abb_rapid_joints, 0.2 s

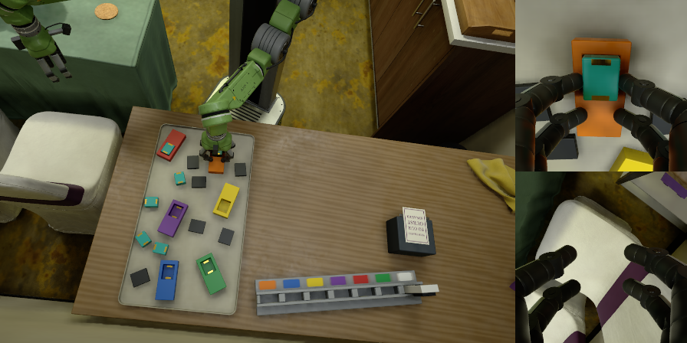R joints 15 32 54 23 54 -139 -18, 624 -345 196, 0 0 -100, 56 83 0, 42, tips 18 -29 147, 18 29 147, -18 29 147, -18 -29 147. L joints -3 8 50 41 42 -122 -20, 576 170 39, 1 0 -100, -43 90 -1, 29, tips 19 22 147, 18 -23 146, -18 -21 146, -18 21 146. Torso joints 737. Base. Camera 947 408 981, -37 -9 -92, -45 89 10
T_ROB_R: MoveAbsJ [15.3,32.3,53.6,22.9,53.6,-139.2,-17.5], vmax, fine, tool0;
T_ROB_R: g_MoveTo 41.7;
T_ROB_R: Set_thumb [18.4,-29.0,146.6];
T_ROB_R: Set_index [18.4,28.8,146.6];
T_ROB_R: Set_middle [-18.4,28.8,146.6];
T_ROB_R: Set_ring [-18.4,-28.7,146.6];
T_ROB_L: MoveAbsJ [-3.1,8.1,50.0,41.0,42.2,-122.0,-19.7], vmax, fine, tool0;
T_ROB_L: g_MoveTo 29.2;
T_ROB_L: Set_thumb [18.8,21.9,146.6];
T_ROB_L: Set_index [18.4,-23.4,146.4];
T_ROB_L: Set_middle [-18.4,-20.8,146.4];
T_ROB_L: Set_ring [-18.4,20.5,146.3];
Set_torso [737.0];
Set_base [0.0,0.0,0.0];

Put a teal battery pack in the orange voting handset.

T_ROB_R: MoveAbsJ [15.2,32.5,53.4,22.8,53.5,-139.1,-17.6], vmax, fine, tool0;
T_ROB_R: g_MoveTo 42.2;
T_ROB_R: Set_thumb [18.4,-28.6,146.6];
T_ROB_R: Set_index [18.4,29.8,146.6];
T_ROB_R: Set_middle [-18.4,29.8,146.6];
T_ROB_R: Set_ring [-18.4,-29.7,146.6];
T_ROB_L: MoveAbsJ [-3.0,8.1,49.7,41.1,42.0,-121.6,-19.9], vmax, fine, tool0;
T_ROB_L: g_MoveTo 13.7;
T_ROB_L: Set_thumb [18.7,19.3,146.2];
T_ROB_L: Set_index [18.4,-18.9,145.4];
T_ROB_L: Set_middle [-18.4,-18.3,145.4];
T_ROB_L: Set_ring [-18.4,18.5,145.3];
